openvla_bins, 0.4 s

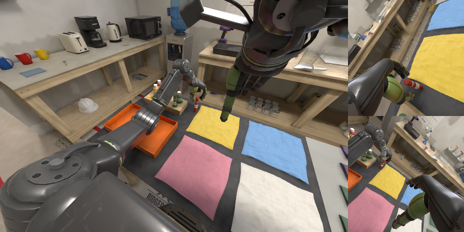R 138 -36 286, 0 71 71, 49 -61 62, 96, tips 15 -12 123, 21 106 124, 4 106 125, -13 107 122, -28 104 102. L 136 -102 685, 0 71 70, -93 25 -26, 42, tips 14 -19 124, 24 -75 125, 6 -75 125, -10 -41 66, -22 -39 59. Base. Head 30 45. Camera 520, 0 -71 -71

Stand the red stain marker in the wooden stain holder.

128 128 128 128 128 128 255 128 128 128 128 128 128 128 128 128 128 128 128 128 128 128 128 131 130 128 128 128 106 128 126 128 128 130 128 127 130 128 128 128 128 128 128 128 128 128 128 128 128
